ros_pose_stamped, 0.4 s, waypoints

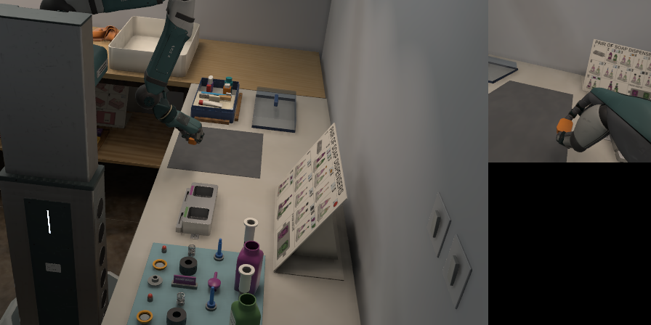R 218 -358 111, 46 -11 -88, -23 -97 0, 12, tips 15 28 124, 15 65 125, 6 45 63. Base. Camera -1446 -551 1026, 86 1 -51, 6 -99 10
pose: {position: {x: 0.2178, y: -0.3583, z: 0.1115}, orientation: {x: 0.963, y: -0.114, z: 0.244, w: 0.029}}
gripper: {position: 0.0118}
thumb: {thumb_x: 0.0149, thumb_y: 0.0280, thumb_z: 0.1242}
index: {index_x: 0.0153, index_y: 0.0650, index_z: 0.1254}
middle: {middle_x: 0.0065, middle_y: 0.0446, middle_z: 0.0629}
base: {forward: 0.0000, left: 0.0000, turn_left: 0.000}

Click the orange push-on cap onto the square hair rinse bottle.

pose: {position: {x: 0.2188, y: -0.3586, z: 0.1144}, orientation: {x: 0.963, y: -0.114, z: 0.244, w: 0.028}}
gripper: {position: 0.0000}
thumb: {thumb_x: 0.0154, thumb_y: 0.0372, thumb_z: 0.1218}
index: {index_x: 0.0168, index_y: 0.0556, index_z: 0.1235}
middle: {middle_x: 0.0065, middle_y: 0.0447, middle_z: 0.0629}
